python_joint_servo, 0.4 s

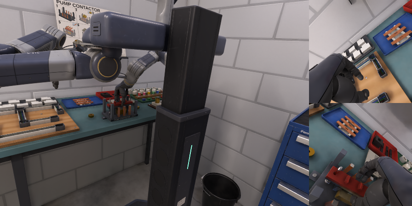R joints 7 96 -102 126 55 -96 122, 333 -5 77, 1 1 -100, 100 -2 1, 37, tips 15 21 124, 24 73 126, 6 72 125, -10 41 61, -21 39 56. L joints 88 89 -69 127 78 -79 40, 396 296 183, 1 0 -100, -100 -1 -1, 11, tips 15 -28 124, 15 -66 126, 7 -43 74, -10 -40 66, -22 -39 60. Torso joints 537. Base. Camera -472 450 390, 71 -63 -31, -63 -77 9
right.servo_j([0.127, 1.673, -1.788, 2.205, 0.956, -1.675, 2.132])
right.gripper.move(0.037)
right.move_thumb(0.015, 0.021, 0.124)
right.move_index(0.024, 0.073, 0.126)
right.move_middle(0.006, 0.072, 0.125)
right.move_ring(-0.010, 0.041, 0.061)
right.move_little(-0.021, 0.039, 0.056)
left.servo_j([1.530, 1.548, -1.200, 2.213, 1.357, -1.376, 0.693])
left.gripper.move(0.011)
left.move_thumb(0.015, -0.028, 0.124)
left.move_index(0.015, -0.066, 0.126)
left.move_middle(0.007, -0.043, 0.074)
left.move_ring(-0.010, -0.040, 0.066)
left.move_little(-0.022, -0.039, 0.060)
torso.move(0.537)
base.move(0.000, 0.000, 0.000)

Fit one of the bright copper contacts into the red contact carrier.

right.servo_j([0.179, 1.752, -1.655, 2.229, 1.079, -1.701, 2.064])
right.gripper.move(0.038)
right.move_thumb(0.015, 0.020, 0.125)
right.move_middle(0.006, 0.073, 0.125)
right.move_ring(-0.010, 0.041, 0.064)
right.move_little(-0.022, 0.039, 0.059)
left.servo_j([1.246, 1.621, -1.332, 2.166, 1.179, -1.412, 0.906])
left.move_index(0.016, -0.066, 0.125)
left.move_middle(0.006, -0.043, 0.075)
left.move_ring(-0.010, -0.040, 0.067)
left.move_little(-0.021, -0.039, 0.060)
